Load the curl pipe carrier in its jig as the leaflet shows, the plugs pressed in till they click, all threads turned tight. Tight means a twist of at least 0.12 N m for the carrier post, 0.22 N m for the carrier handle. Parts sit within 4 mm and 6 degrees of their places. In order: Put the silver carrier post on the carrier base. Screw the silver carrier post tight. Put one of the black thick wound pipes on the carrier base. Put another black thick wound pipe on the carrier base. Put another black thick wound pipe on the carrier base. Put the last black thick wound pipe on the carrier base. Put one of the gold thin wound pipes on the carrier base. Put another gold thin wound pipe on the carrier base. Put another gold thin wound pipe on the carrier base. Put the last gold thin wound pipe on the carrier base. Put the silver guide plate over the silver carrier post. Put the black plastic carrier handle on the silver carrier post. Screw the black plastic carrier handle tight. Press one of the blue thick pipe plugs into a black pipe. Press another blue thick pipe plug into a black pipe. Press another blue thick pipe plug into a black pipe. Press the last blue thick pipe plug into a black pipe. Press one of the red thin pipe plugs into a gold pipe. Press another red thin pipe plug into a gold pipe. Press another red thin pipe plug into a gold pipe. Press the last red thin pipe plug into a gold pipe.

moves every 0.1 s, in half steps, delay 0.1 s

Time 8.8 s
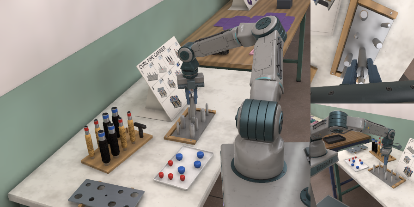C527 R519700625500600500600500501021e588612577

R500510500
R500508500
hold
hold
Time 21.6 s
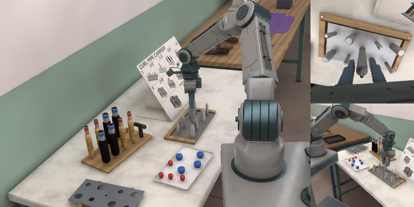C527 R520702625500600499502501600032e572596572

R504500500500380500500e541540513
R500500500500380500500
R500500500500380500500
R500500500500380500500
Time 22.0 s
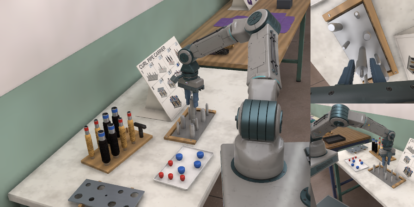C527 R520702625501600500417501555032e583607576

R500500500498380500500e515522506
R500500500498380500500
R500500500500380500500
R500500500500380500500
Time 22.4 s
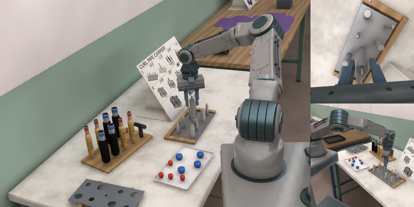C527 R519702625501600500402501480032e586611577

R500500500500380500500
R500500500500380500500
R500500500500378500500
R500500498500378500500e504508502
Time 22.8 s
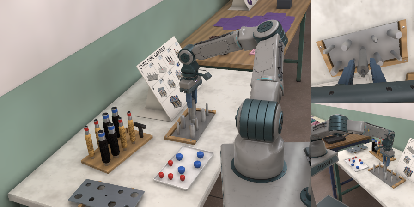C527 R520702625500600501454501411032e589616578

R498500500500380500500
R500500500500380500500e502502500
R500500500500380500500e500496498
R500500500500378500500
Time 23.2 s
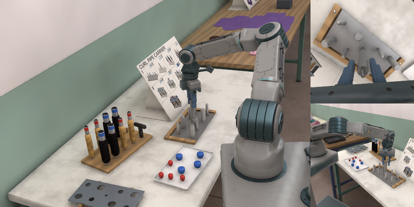C527 R520702625500600501541501409032e591618578

R498500498500378500500e504506500
R500500500500380500500e496490498
R500498500500380500500
R500500498500380500500e498496500
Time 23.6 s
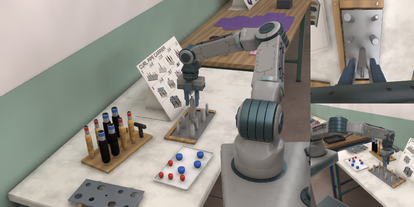C527 R519702625499600500599501486032e591618578

R502502500500380500500e498496500
R500500500500378500500
R498500500500386500500
R502500500500430500500
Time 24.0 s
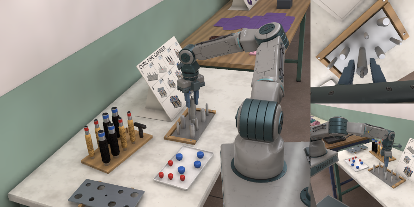C527 R519702625500600500574501567032e591620578

R500498500500474500500
hold
hold
R500500500500502500485
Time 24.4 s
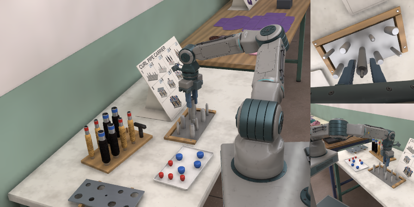C527 R519702625500600500566500575032e591621579

hold
R502500500
hold
R502500500500508500495
R500500500500546500500
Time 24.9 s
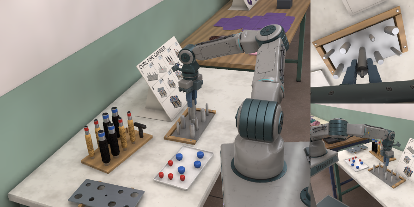C527 R519702625500600500567500575021e591620579

R500500500500588500500
R500500500500608500500
R500500500500612500500
R500500500500612500500
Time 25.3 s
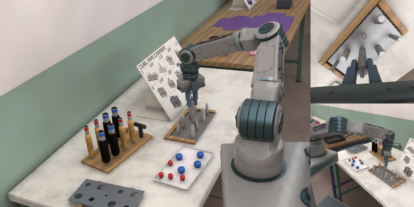C527 R519702625500600500598500520021e589616578

R500500500500612500500
R500500500500612500500
R500500500500612500500
R498500500500614500500
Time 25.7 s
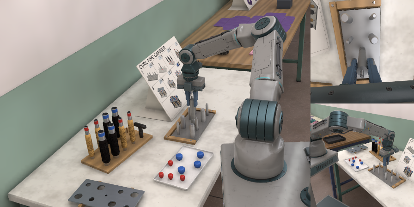C527 R520702625499600500581501441021e586610576

R498500500500614500500
R498500502502612500500e471466491
R498500502502612498500
R498500502500612498500
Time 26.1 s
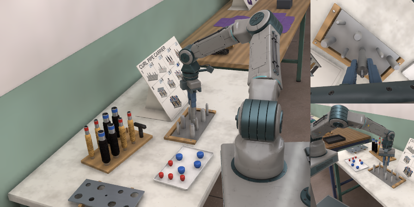C527 R520702625500600500510500400021e581604575

R498500502500612498500
R498500502502612498500e484486496
R500500502500612498500e496496500
R500500502500612498500e494496499
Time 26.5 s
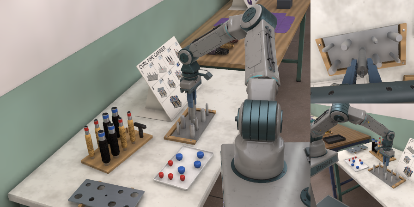C527 R520702625500600500441500419021e578601574

R498500502500612498500e496500500
R498500502500612498500e502506502
R500500502500612498500e498502502
R500500502500614498500e498502502
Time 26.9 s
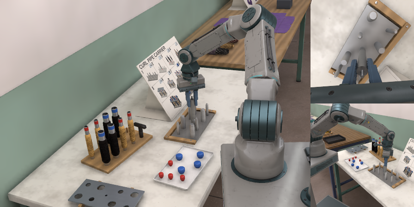C527 R520702625500600500401500490021e578601574

R500500502500614498500e496500502
R500498502500612498500e496500502
R500498502500612498500e498502502
R500498502498612498500e496500500
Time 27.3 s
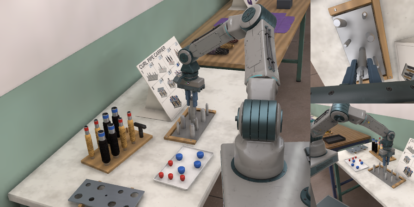C527 R520702625500600500426500567021e577600574

R500498500498612500500e498500500
R500498500498612500500e492494499
R500498500498610500500
R500498500498594500500
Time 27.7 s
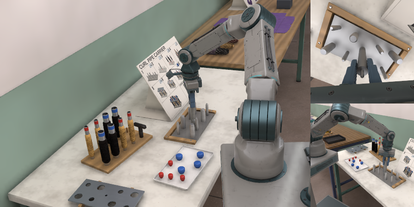C527 R520702625500600500500500600021e577600573

R498500500498574500500
R498500498498564500500e446466484
R498500498498550500500e430460478
R498500500498526500500
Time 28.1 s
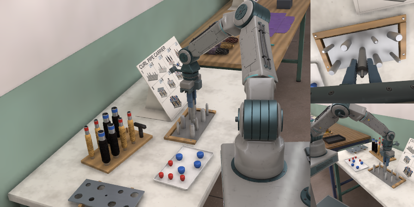C527 R520702625499600500557500582021e569594571

R498498500498506500500
hold
hold
R498498500498498500511
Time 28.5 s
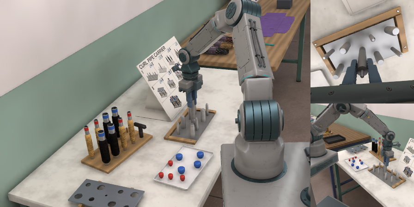C527 R520702625500600500566500575021e564591569

hold
hold
hold
R502502498500474502500
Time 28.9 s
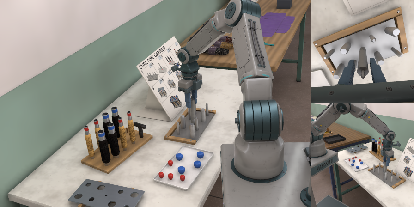C527 R519702625500600499566501576032e564591569

R502502498500426502500e541522513
R502500498500392500500e564540521
R502500500500380500500e566548524
R500500502500380500500e558550521
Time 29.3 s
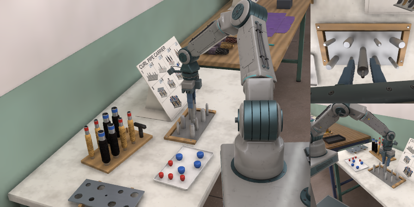C527 R520702625500600499513501599032e575598573

R500500502500380500500
R502500500500380500500
R500500500500380500500
R500500500500380500500
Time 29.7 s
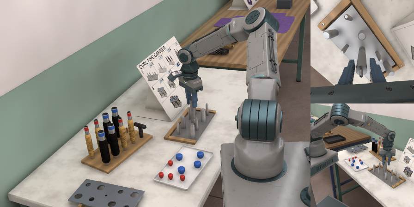C527 R520702625501600500431501572032e582606576

R500500500500380500500
R502500500500380500500
R500500500498380500500
R500500500498380500500
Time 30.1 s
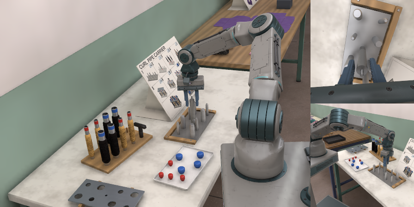C527 R520702625501600501400501491032e587612577

R500500500500380500500
R500500498500378500500
R500500500500378500500
R500500500500380500500e506510501
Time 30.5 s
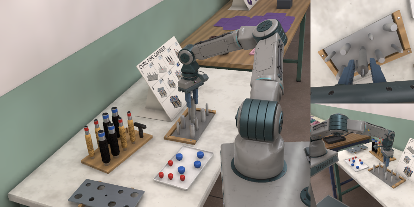C527 R520702625501600501436501423032e589616578

R498500500500380500500e502500498
R498500500500380500500
R498500500500380500500e500498500
R502500500500378500500
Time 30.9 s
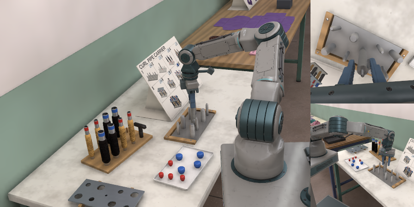C527 R519702625500600501530501405032e591618578

R500498498500378500500e502502500
R500502498500380500500e498498500
R500500500500380500500e496490498
R500500500500380500500
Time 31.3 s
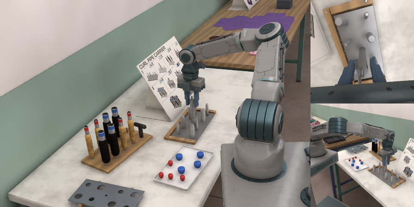C527 R519702625499600501593501464032e591618578

R500498500500378500500e498498500
R500500500500378500500
R500498500500380500500
R500500500498406500500
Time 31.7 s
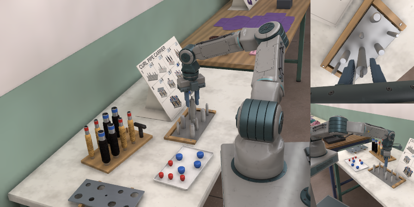C527 R519702625499600500586500551032e591620578

R502500500500454500500
R500502498500488500500
R500500500
hold
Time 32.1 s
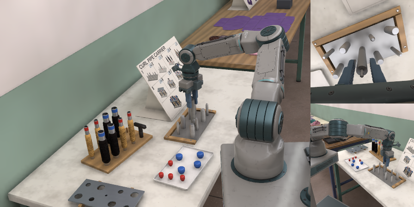C527 R520702625500600500566501575032e592621579

R500500500500500500469
hold
hold
hold
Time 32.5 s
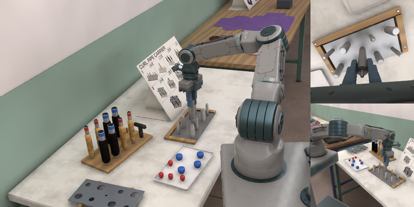C527 R519702625500600499566501576020e592621579

R500500500500526500500
R500500500500570500500
R500500500500602500500
R500500500500610500500
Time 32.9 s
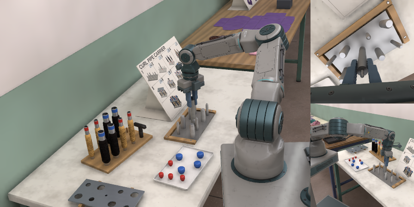C527 R519702625499600500592501540020e591618578

R500500500500612500500
R500500500500612500500
R500498500500612500500
R500498500500612500500e479464492
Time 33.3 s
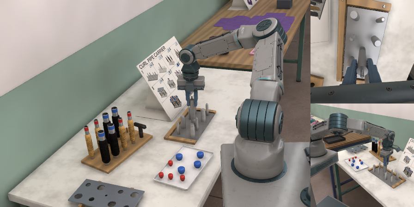C527 R520702625499600500591501459020e588613577

R498498500500612500500
R498498500500612500500
R498498500500612500500
R498498500500612498500
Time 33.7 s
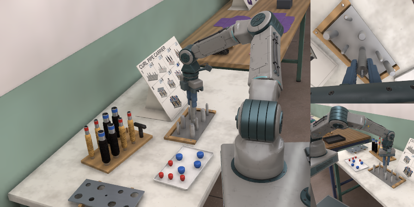C527 R520702625499600500531501405020e583606575

R498498500500612498500
R498498502500612498500
R498498502500612498500e478482495
R498498502500612498500e484488496
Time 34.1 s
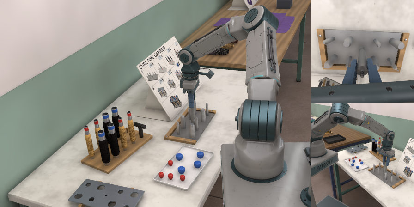C527 R520702625500600501460500408020e579602574

R498498502500612498500e492496499
R498498502500612498500e496500502
R498498502500612498500e494498501
R500498502500612498500e496502502
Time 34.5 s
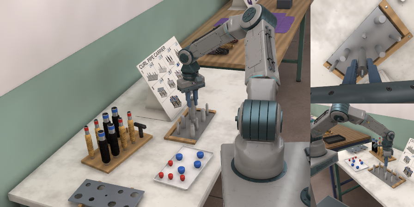C527 R520702625500600501402500478020e577600574

R500498502498612498500e500504502
R500498502498612500500e498502502
R498498502498612500500e500504502
R498498500498614500500e498502502
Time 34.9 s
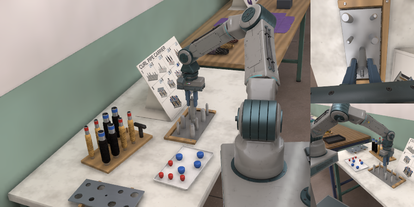C527 R520702625500600500418500558020e577600574

R498498500498614500500e500504502
R498498500498612500500e502504502
R500498500498612500500e500502500
R498498500498612500500
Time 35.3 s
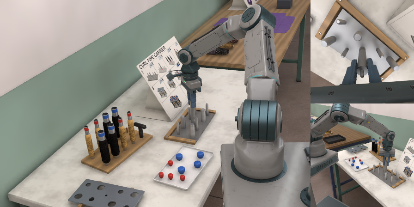C527 R520702625500600500488500599020e577600574

R498498500498602500500
R498498500498584500500
R498498500500562500500
R498498498498542500500e479482494
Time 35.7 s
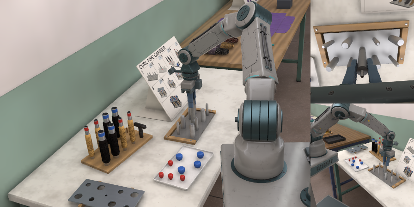C527 R520702625500600500550500587020e572597572

R498498500498524502500e473480491
R498498500500510502500
hold
hold
